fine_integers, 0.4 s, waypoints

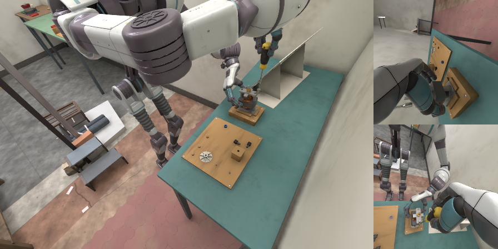R 603 186 1167, 11 -8 -99, -82 55 -13, 24, tips 20 37 152, 34 81 155, 9 81 154. L 538 187 896, 75 0 -67, 1 100 1, 80, tips 21 -8 153, 30 -108 155, 6 -108 154. Base. Camera 802 -479 1524, -48 45 -76, 78 62 -12
60311,18648,116727,-14490,27134,-1836,2401,2012,3679,15246,3375,8109,15451,871,8132,15439,53787,18734,89589,190,22999,30,7956,2125,-809,15330,2973,-10816,15476,585,-10794,15438,0,0,0

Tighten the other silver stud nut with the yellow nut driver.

60286,18644,116777,-14489,27133,-1830,911,2276,6875,14051,3119,6311,14849,796,6434,14739,54475,18778,89039,186,22994,33,8001,2132,-848,15326,2969,-10836,15475,589,-10867,15441,-3,0,0
